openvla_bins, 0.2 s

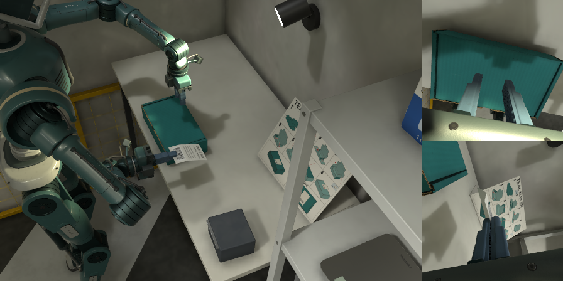R -125 48 1499, 93 -24 29, 5 -69 -72, 0. L -109 -150 1630, 1 67 74, 42 67 -62, 30. Base. Camera 2072, 0 -68 -73

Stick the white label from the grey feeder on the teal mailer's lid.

116 100 153 128 126 126 0 128 128 128 128 128 128 70 128 128 128
